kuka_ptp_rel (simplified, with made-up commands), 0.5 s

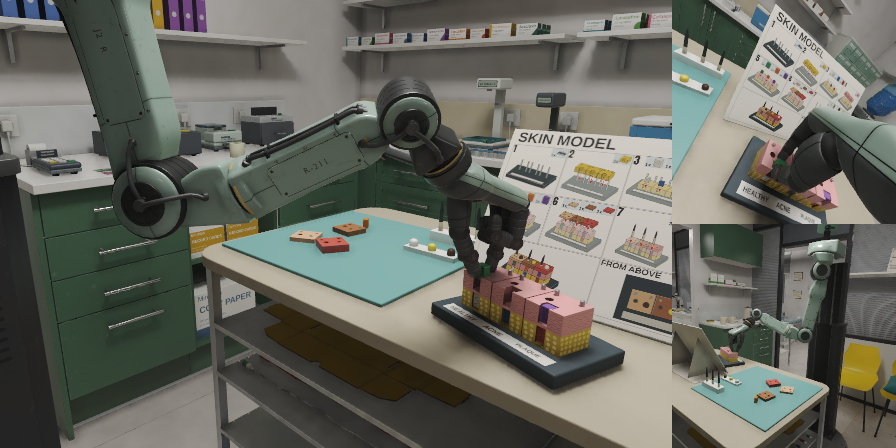R joints 57 4 112 21 -78 -28, 437 -373 97, 10 -5 -99, 90 -43 11, 1, tips 21 42 149, 22 71 150, 8 54 76, -13 52 68. Torso joints 746. Base. Camera -218 -681 347, 71 65 -27, 67 -74 1

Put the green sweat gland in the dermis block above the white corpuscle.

GRIP(12.4)
SET_thumb({thumb_x -0.4, thumb_y -9.6, thumb_z 0.1})
SET_index({index_x -1.2, index_y 8.6, index_z 0.1})
SET_middle({middle_x 0.0, middle_y -1.0, middle_z 5.1})
SET_ring({ring_x 0.0, ring_y -1.6, ring_z 5.0})
